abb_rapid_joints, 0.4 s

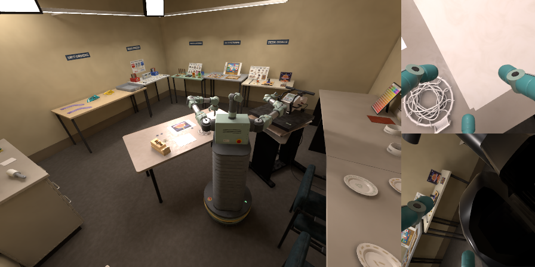R joints 97 50 -95 70 45 -71 -82, 757 -548 366, 75 -59 -30, -24 19 -95, 79, tips 0 -53 147, 31 21 148, -46 27 147. L joints 110 34 -109 105 95 -88 -127, 616 184 251, 54 11 -84, 59 -76 28, 79, tips 0 48 146, 41 -23 147, -41 -23 147. Torso joints 324. Base. Camera -1148 91 1112, 82 13 -55, 12 -99 -5
T_ROB_R: MoveAbsJ [97.3,49.9,-95.2,69.9,45.1,-71.2,-82.0], vmax, fine, tool0;
T_ROB_R: g_MoveTo 79.3;
T_ROB_R: Set_thumb [0.0,-52.8,146.8];
T_ROB_R: Set_index [30.9,21.2,148.1];
T_ROB_R: Set_middle [-45.6,26.6,146.6];
T_ROB_L: MoveAbsJ [109.8,34.3,-108.9,105.4,95.5,-88.3,-126.9], vmax, fine, tool0;
T_ROB_L: g_MoveTo 79.0;
T_ROB_L: Set_thumb [0.0,47.7,146.5];
T_ROB_L: Set_index [41.1,-23.5,146.6];
T_ROB_L: Set_middle [-41.2,-23.5,146.6];
Set_torso [324.2];
Set_base [0.0,0.0,0.0];

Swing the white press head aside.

T_ROB_R: MoveAbsJ [99.2,63.5,-96.3,83.6,46.5,-76.8,-79.3], vmax, fine, tool0;
T_ROB_R: g_MoveTo 97.7;
T_ROB_R: Set_thumb [0.0,-52.4,146.8];
T_ROB_R: Set_index [58.2,31.2,143.6];
T_ROB_R: Set_middle [-45.4,26.1,147.0];
T_ROB_L: MoveAbsJ [109.8,34.2,-108.9,105.5,95.4,-88.4,-126.8], vmax, fine, tool0;
T_ROB_L: g_MoveTo 79.4;
T_ROB_L: Set_thumb [0.0,47.4,146.5];
T_ROB_L: Set_index [41.4,-23.6,146.7];
T_ROB_L: Set_middle [-41.5,-23.6,146.7];
Set_base [-0.6,-0.1,-0.2];
